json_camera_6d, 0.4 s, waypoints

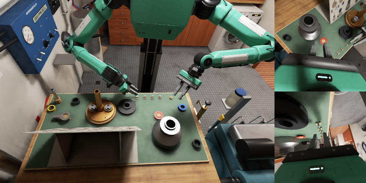R -10 1 933, 67 45 59, -6 -76 64, 22. L 210 20 776, -51 81 28, -68 -58 44, 22. Base. Camera 1685, 6 -65 -76
{"right": {"position": [-0.010, 0.001, 0.933], "rotation": [-0.737, 0.467, 0.489, -0.056, -0.763, 0.644], "gripper": 0.022}, "left": {"position": [0.210, 0.020, 0.776], "rotation": [-0.518, -0.036, -0.855, -0.683, -0.584, 0.439], "gripper": 0.022}, "base": [0.000, 0.000, 0.000]}

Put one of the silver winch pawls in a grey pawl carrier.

{"right": {"position": [0.000, 0.026, 0.962], "rotation": [-0.737, 0.468, 0.489, -0.056, -0.762, 0.645], "gripper": 0.022}, "left": {"position": [0.210, 0.020, 0.776], "rotation": [-0.518, -0.036, -0.855, -0.683, -0.584, 0.438], "gripper": 0.022}, "base": [0.000, 0.000, 0.000]}
